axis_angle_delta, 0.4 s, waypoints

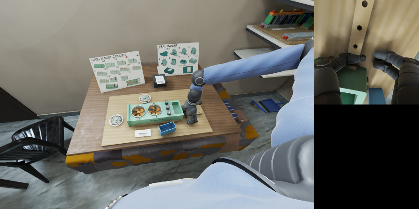R 545 -396 823, 0 0 -100, -100 -5 0, 34, tips 0 -29 158, 15 28 160, -15 28 160. Base. Head -18 50. Camera 129 -32 1587, 61 -19 -77, -30 -95 0

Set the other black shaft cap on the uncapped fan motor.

position: 1.3 0.3 -0.2; rotation: 0.02 0.02 -1.00 6.4; gripper: 2.1; thumb: 0.0 0.5 0.0; index: 0.0 -0.7 0.0; middle: 0.0 -0.7 0.0
base: 0.0 0.0 0.0
head: -0.1 0.0
